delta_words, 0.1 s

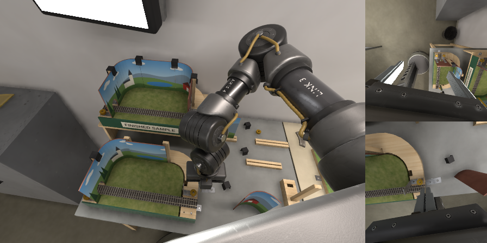R 67 593 201, 0 100 0, 100 0 -3, 1. L -456 271 100, 0 100 0, 36 0 93, 110. Base. Head -14 52. Camera 768, 0 79 62, 100 0 0

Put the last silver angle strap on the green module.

R left 43 down 3 near 36 cw 4 close 1 L right 1 up 1 tipaway 0 B500500500
